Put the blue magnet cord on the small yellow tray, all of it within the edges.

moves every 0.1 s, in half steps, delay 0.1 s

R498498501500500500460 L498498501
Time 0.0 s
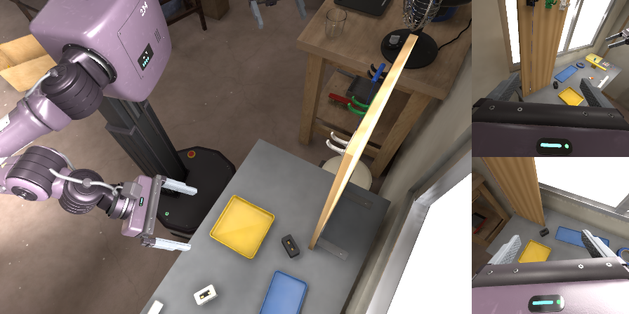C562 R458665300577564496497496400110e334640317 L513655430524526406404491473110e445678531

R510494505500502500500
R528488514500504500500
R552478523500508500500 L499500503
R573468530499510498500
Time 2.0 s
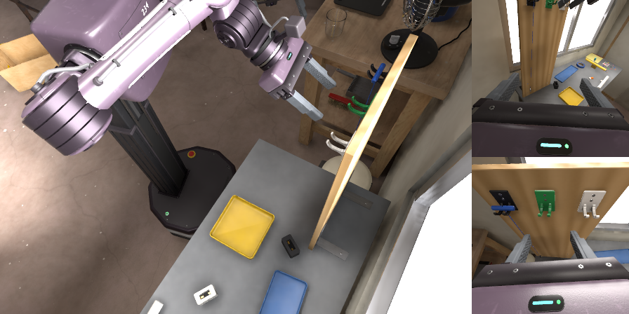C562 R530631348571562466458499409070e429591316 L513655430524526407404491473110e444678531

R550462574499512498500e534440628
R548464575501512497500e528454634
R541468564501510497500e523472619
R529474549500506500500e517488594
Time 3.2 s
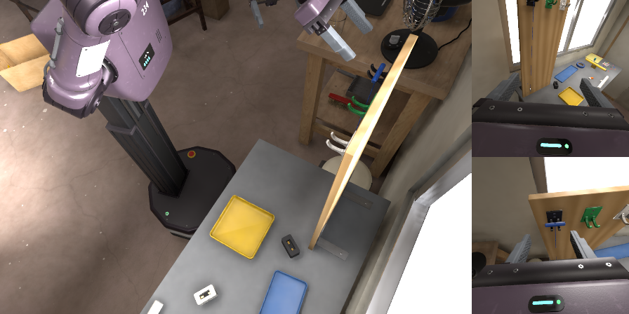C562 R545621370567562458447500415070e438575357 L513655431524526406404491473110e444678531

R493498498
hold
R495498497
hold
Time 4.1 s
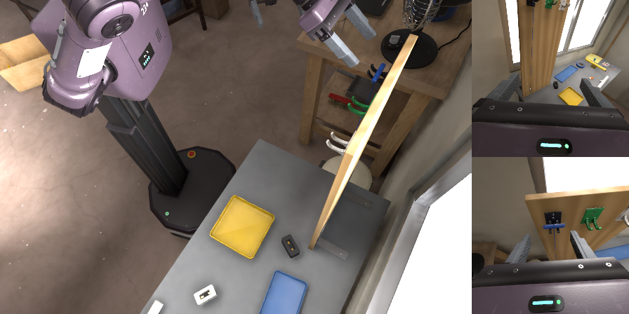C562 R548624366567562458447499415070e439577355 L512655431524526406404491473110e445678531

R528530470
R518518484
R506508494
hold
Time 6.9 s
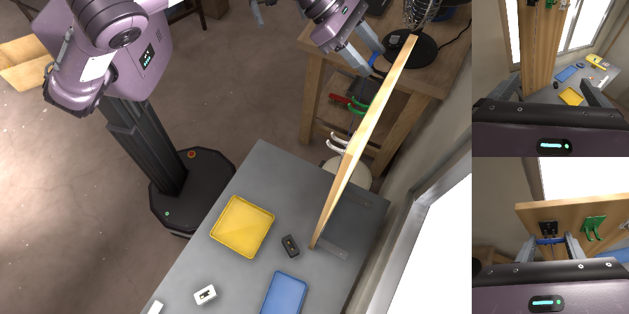C562 R551626362567561457446500416049e441579353 L513655431524526406404491473110e444678531

R453500518503510501500e489486525
R446498508503516501500e482482527
R435498490501522504500e474478523
R422500469501522504500e464472512
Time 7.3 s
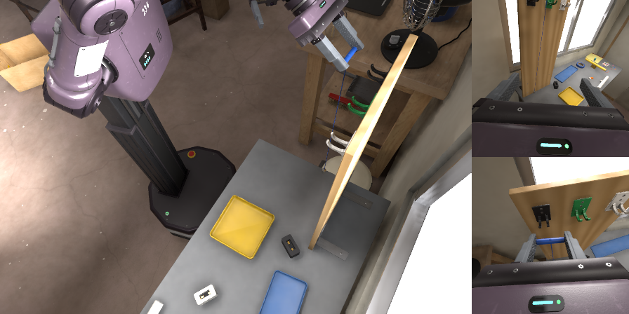C562 R538626365560563451437500423049e435573358 L513655431524526406404491473110e444678531

R413500455503522503500e460474492
R411498450503524503500e453476492
R412500451503524503500e454478494
R413500455503522503500e459482486
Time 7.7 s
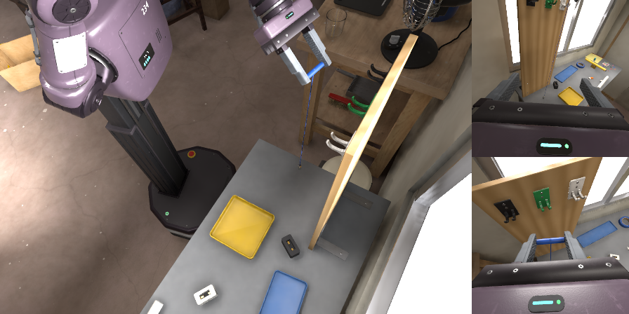C562 R522626356551564443426500433049e426568356 L513655430524526406404491473110e445678531

R414498457503522503500e453482493
R413500455503522503500e450484496
R415502453503524501500e457490485
R423506448503524501500e467494477
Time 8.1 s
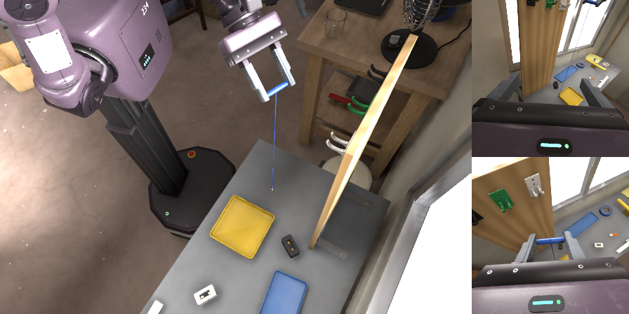C562 R503626346540567437416500446049e414564353 L513655431524526406404491473110e445678531

R433514440503522503500e468494487
R444524434503522503500e473496490
R450530432504522501500e485502480
R452532432504522501500
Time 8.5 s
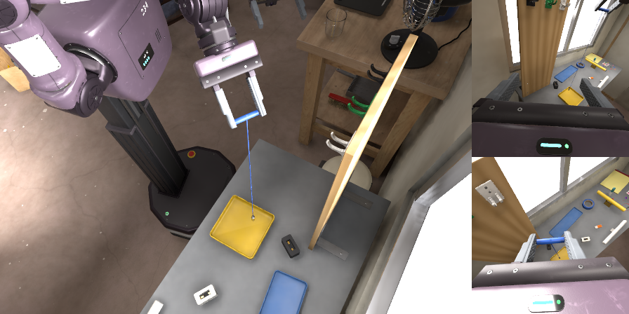C562 R490630333528569433408500462049e406562349 L513655430524526406404491473110e445678531

R455532435503520501500
R463528447503516501500
R473520465503512501500
R486508484500506500500
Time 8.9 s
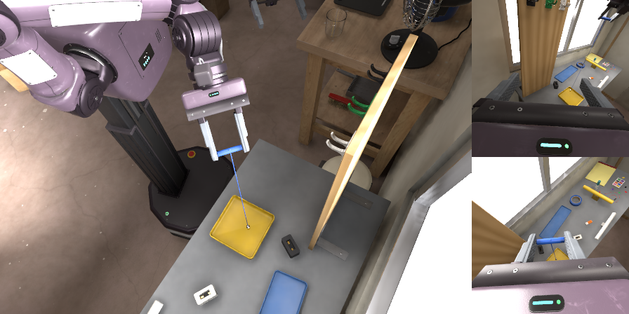C562 R481637320518571432403500475049e404564342 L513655430524526406404491473110e445678531

R494500496
hold
hold
hold
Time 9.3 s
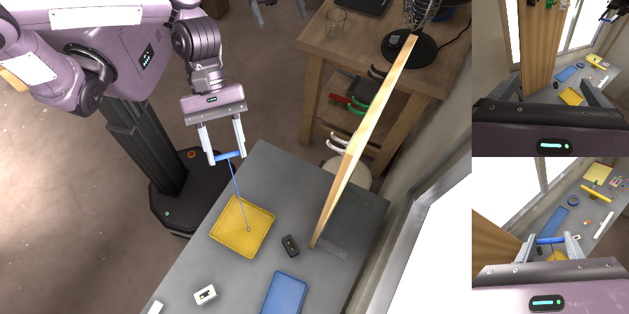C562 R481637319517570431403500477049e404564340 L513655431524526406404491473110e444678531

hold
hold
hold
R496532499
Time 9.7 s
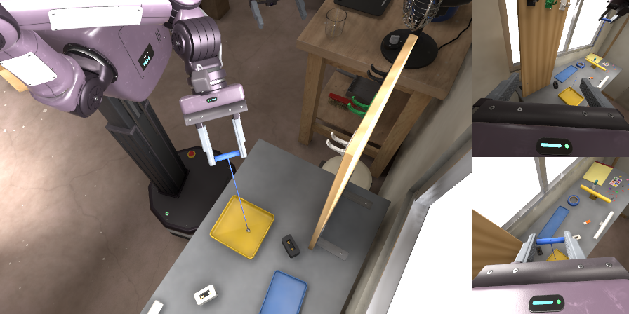C562 R481637319517570431403500476049e404564340 L513655430524526406404491473110e444678531

R496564499
R499570498e539510495
R501562502
R506558519
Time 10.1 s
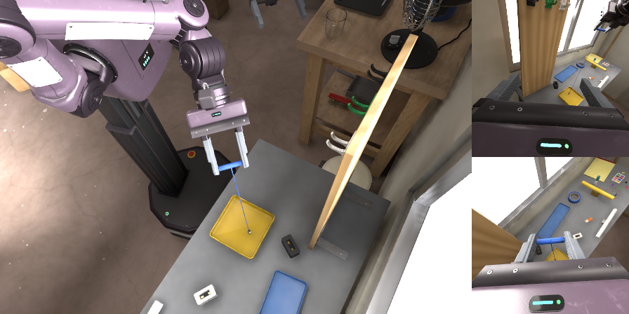C562 R481650319517570431403500477049e409566339 L513655430524526407404491473110e445678531

R512562536
R506568549
R493574555
R474576549e556520530
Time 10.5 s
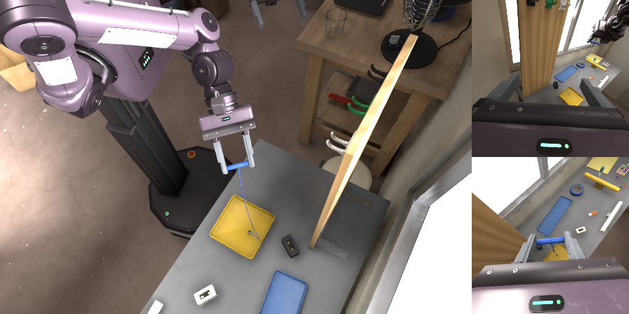C562 R483665328517570431403500477049e422569342 L513655430524526407404491473110e444678531

R456576538
R443576519
R441576499
R447576480
